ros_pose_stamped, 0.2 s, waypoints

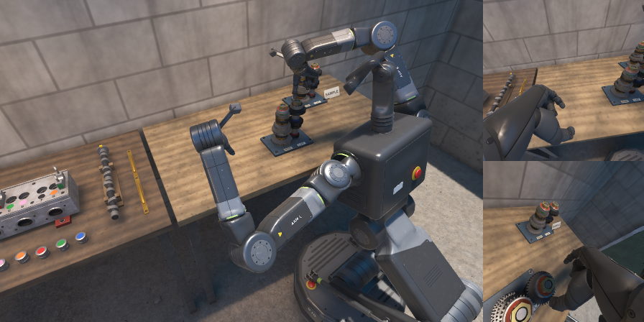R 456 -31 243, 1 0 -100, 17 -99 0, 51, tips 14 1 124, 15 92 125, 7 44 74, -10 40 66, -21 39 60. L 347 416 255, 0 -50 -86, -100 0 0, 27, tips 15 -18 124, 15 -76 125, 7 -43 74, -10 -40 66, -21 -39 59. Base. Camera -270 781 842, 61 -42 -67, -60 -80 -5
right_pose: {position: {x: 0.4564, y: -0.0309, z: 0.2426}, orientation: {x: -0.996, y: -0.087, z: -0.007, w: 0.002}}
right_gripper: {position: 0.0514}
right_thumb: {thumb_x: 0.0143, thumb_y: 0.0014, thumb_z: 0.1238}
right_index: {index_x: 0.0150, index_y: 0.0918, index_z: 0.1253}
right_middle: {middle_x: 0.0066, middle_y: 0.0438, middle_z: 0.0738}
right_ring: {ring_x: -0.0100, ring_y: 0.0400, ring_z: 0.0656}
right_little: {little_x: -0.0211, little_y: 0.0391, little_z: 0.0598}
left_pose: {position: {x: 0.3471, y: 0.4162, z: 0.2555}, orientation: {x: 0.682, y: -0.683, z: 0.184, w: 0.185}}
left_gripper: {position: 0.0268}
left_thumb: {thumb_x: 0.0151, thumb_y: -0.0176, thumb_z: 0.1242}
left_index: {index_x: 0.0150, index_y: -0.0758, index_z: 0.1252}
left_middle: {middle_x: 0.0065, middle_y: -0.0431, middle_z: 0.0739}
left_ring: {ring_x: -0.0098, ring_y: -0.0405, ring_z: 0.0661}
left_little: {little_x: -0.0211, little_y: -0.0393, little_z: 0.0595}
base: {forward: 0.0000, left: 0.0000, turn_left: 0.000}

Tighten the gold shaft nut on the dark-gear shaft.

right_pose: {position: {x: 0.4476, y: -0.0644, z: 0.2540}, orientation: {x: -0.986, y: -0.168, z: -0.022, w: 0.005}}
right_gripper: {position: 0.0513}
right_thumb: {thumb_x: 0.0144, thumb_y: 0.0022, thumb_z: 0.1238}
right_index: {index_x: 0.0151, index_y: 0.0914, index_z: 0.1253}
right_middle: {middle_x: 0.0067, middle_y: 0.0438, middle_z: 0.0739}
right_ring: {ring_x: -0.0100, ring_y: 0.0400, ring_z: 0.0654}
right_little: {little_x: -0.0215, little_y: 0.0398, little_z: 0.0592}
left_pose: {position: {x: 0.3473, y: 0.4152, z: 0.2557}, orientation: {x: 0.682, y: -0.683, z: 0.183, w: 0.184}}
left_gripper: {position: 0.0267}
left_thumb: {thumb_x: 0.0152, thumb_y: -0.0177, thumb_z: 0.1243}
left_index: {index_x: 0.0151, index_y: -0.0760, index_z: 0.1251}
left_middle: {middle_x: 0.0066, middle_y: -0.0435, middle_z: 0.0732}
left_little: {little_x: -0.0216, little_y: -0.0393, little_z: 0.0591}
base: {forward: 0.0000, left: -0.0001, turn_left: 0.000}
